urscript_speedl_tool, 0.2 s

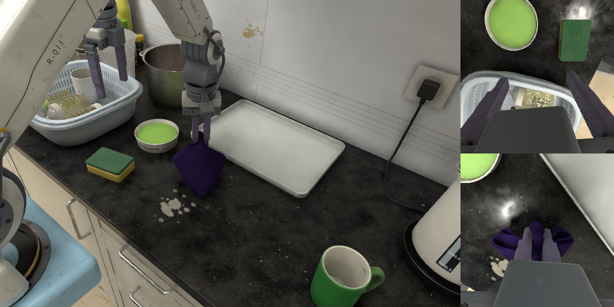R -38 488 611, 0 100 0, 99 0 11, 11. L -247 379 686, 0 100 0, -30 0 -95, 80. Camera 561, 4 64 77, 100 -7 0

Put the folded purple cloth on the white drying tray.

speedl(in_tool([0.006, 0.004, -0.014, -0.01, 0.04, 0.00]), a=5) # right
rq_move(237) # right
speedl(in_tool([0.000, 0.000, 0.000, 0.00, 0.00, 0.00]), a=5) # left
rq_move(0) # left
